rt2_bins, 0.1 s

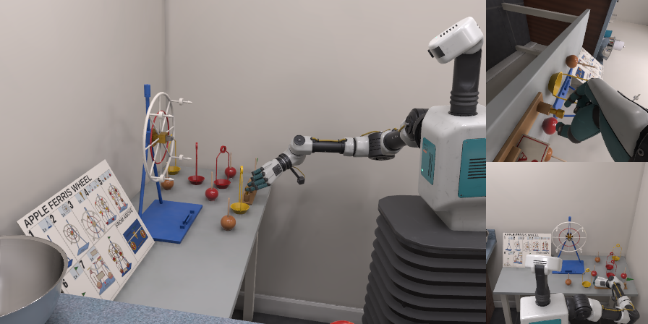R 546 -463 67, 85 -13 -50, 16 99 0, 19, tips 15 23 124, 15 71 126, 6 43 74, -10 40 66, -21 39 60. Base. Camera 604 1148 738, -2 -94 -34, -100 0 4

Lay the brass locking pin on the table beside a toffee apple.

0 129 128 127 128 128 128 203 128 128 128 128 128 128 128 128 128 128 128 128 128 128 128 128 128 128
